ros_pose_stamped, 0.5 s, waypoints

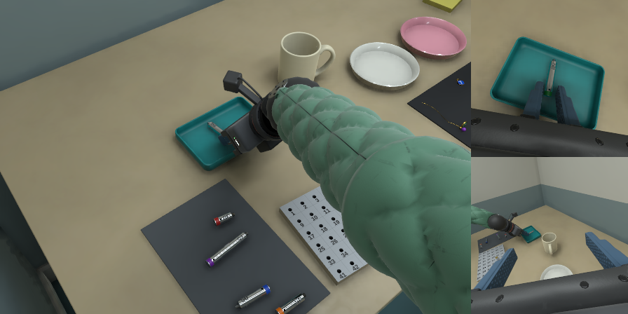R 705 -95 328, 64 71 -29, 76 -64 9, 110. L 865 366 25, 63 -2 -77, -2 -100 0, 21. Camera 497 758 627, 42 -46 -78, -73 -68 1
right_pose: {position: {x: 0.7053, y: -0.0953, z: 0.3276}, orientation: {x: -0.717, y: -0.363, z: -0.554, w: 0.218}}
right_gripper: {position: 0.1100}
left_pose: {position: {x: 0.8653, y: 0.3661, z: 0.0253}, orientation: {x: 0.941, y: -0.010, z: 0.337, w: 0.005}}
left_gripper: {position: 0.0213}

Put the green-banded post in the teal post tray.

right_pose: {position: {x: 0.7056, y: -0.0950, z: 0.3273}, orientation: {x: -0.716, y: -0.363, z: -0.555, w: 0.218}}
left_pose: {position: {x: 0.8369, y: 0.3672, z: 0.1053}, orientation: {x: 0.941, y: -0.010, z: 0.337, w: 0.005}}
left_gripper: {position: 0.0625}
